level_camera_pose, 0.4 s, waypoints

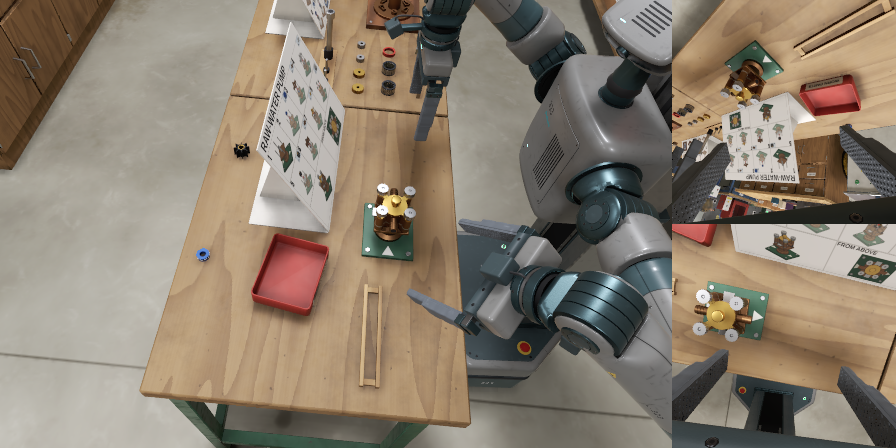R 210 670 737, 0 100 1, 2 -1 100, 128. L 201 625 355, -40 69 61, -60 31 -74, 128. Base. Camera 944, 5 83 55, 100 -6 0
R552668434500600501502499600128 L550656339460569561440531426128 B500500500

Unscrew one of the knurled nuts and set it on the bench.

R553667436500600500502500600128 L551656341460569561440531426128 B508526501
